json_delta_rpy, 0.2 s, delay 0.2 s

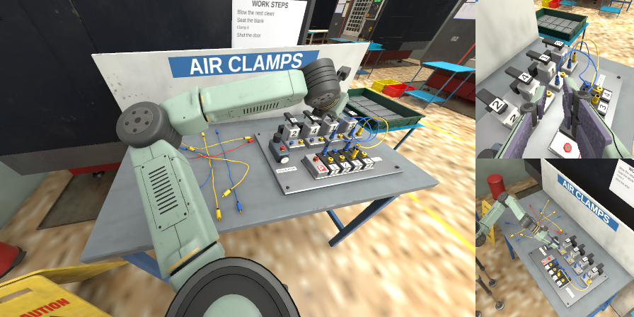R 705 -353 242, 54 -64 -55, -77 -63 -3, 23. Base. Head -4 44. Camera 238 -6 494, 72 -5 -69, -7 -100 0

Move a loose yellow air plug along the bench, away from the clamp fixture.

{"arm": {"position": {"x": -9.6, "y": 34.6, "z": -5.1}, "rotation": {"roll": 5.9, "pitch": 4.1, "yaw": 3.6}}}
